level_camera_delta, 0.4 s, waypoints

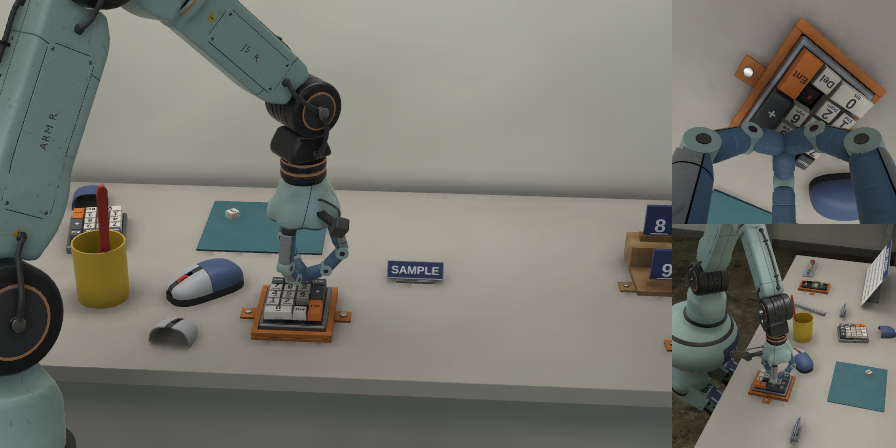R -41 742 1317, 0 100 0, -100 0 -3, 0, tips 0 -8 133, 7 3 134, -6 4 134. Base. Camera 1592, 0 45 89, 100 0 0

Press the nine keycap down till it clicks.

R500523500500500500501t500502498i494497497m505497497 B500500500
